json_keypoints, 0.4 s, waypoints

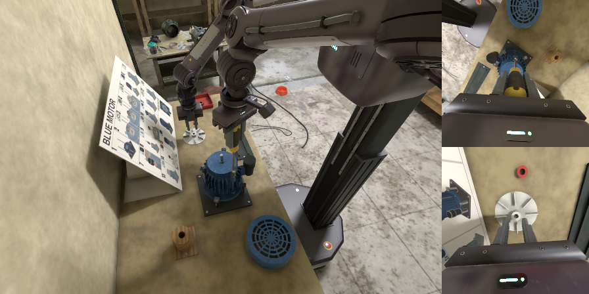R 535 -337 64, 1 0 -100, -100 1 -1, 26. L 447 62 362, 0 2 -100, 88 48 1, 32. Base. Camera 577 473 821, -14 -65 -75, -97 25 -3
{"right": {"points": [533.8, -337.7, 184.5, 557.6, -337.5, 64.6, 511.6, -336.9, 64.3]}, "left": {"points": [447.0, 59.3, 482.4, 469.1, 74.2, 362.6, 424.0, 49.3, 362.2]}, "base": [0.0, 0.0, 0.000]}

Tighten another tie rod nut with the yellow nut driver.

{"right": {"points": [534.0, -337.7, 184.5, 557.0, -337.5, 64.5, 510.9, -336.6, 64.5]}, "left": {"points": [446.9, 58.8, 482.1, 447.0, 69.6, 362.2, 443.7, 49.9, 362.1]}, "base": [0.6, 0.2, 0.000]}
